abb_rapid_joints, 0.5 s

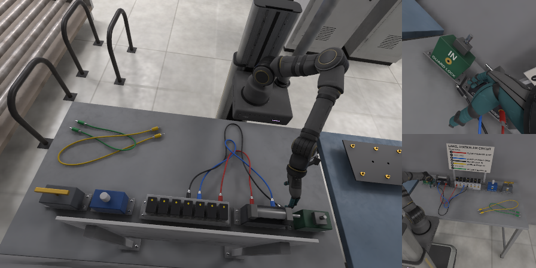R joints -59 45 -62 104 74 28 -40, 564 90 62, 0 4 -100, 100 -4 0, 76, tips 12 -5 105, 20 84 105, 5 84 106. Torso joints 539. Base. Camera 806 -312 825, -52 6 -85, -7 99 11
MoveAbsJ [-58.7,45.1,-61.7,104.0,74.4,28.5,-39.7], vmax, fine, tool0;
g_MoveTo 76.3;
Set_thumb [12.3,-5.1,104.6];
Set_index [19.9,83.8,105.3];
Set_middle [5.4,83.7,105.5];
Set_torso [538.7];
Set_base [0.0,0.0,0.0];

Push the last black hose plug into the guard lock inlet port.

MoveAbsJ [-54.3,50.4,-56.6,100.3,80.0,26.5,-42.6], vmax, fine, tool0;
g_MoveTo 76.2;
Set_thumb [12.4,-4.7,104.5];
Set_index [19.8,83.7,105.3];
Set_middle [5.3,83.2,105.5];
Set_base [-0.1,0.0,0.0];
